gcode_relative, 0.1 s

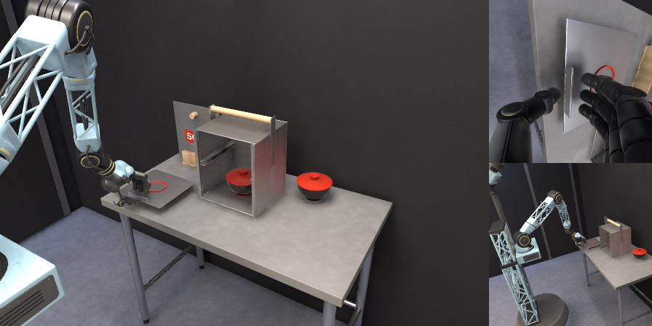R 721 297 799, 53 -1 -85, 85 -2 53, 32, tips 0 -29 176, 30 26 178, 0 26 178, -30 27 178. Base. Camera -97 -707 1561, 75 47 -46, 52 -85 -2

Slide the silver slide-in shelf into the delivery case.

G91 G1 X-0.1 Y-0.1 Z-1.0 A0.0 B0.0 C0.0 S23.0
M100 (thumb) 0.0 1.5 0.0
M100 (index) 0.0 -1.6 0.0
M100 (middle) 0.0 -1.6 0.0
M100 (ring) 0.0 -2.0 0.0
